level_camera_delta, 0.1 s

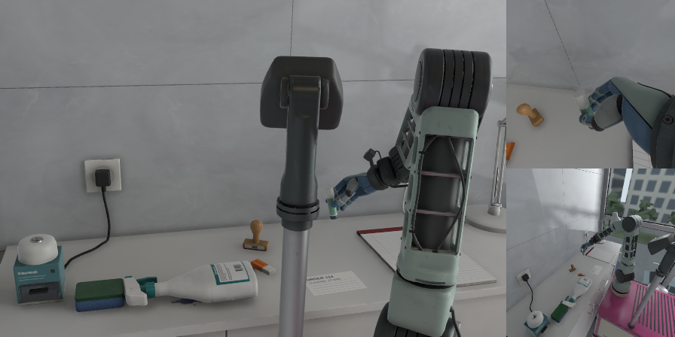R 217 535 1282, -71 66 -26, -21 15 97, 14, tips 13 26 104, 17 54 105, 3 53 105, -11 47 102, -23 50 92. Camera 1441, 1 33 94, 100 -2 0

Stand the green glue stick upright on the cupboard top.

R502521505507489512486t501513496i500491497m501495498r500500500l500500500
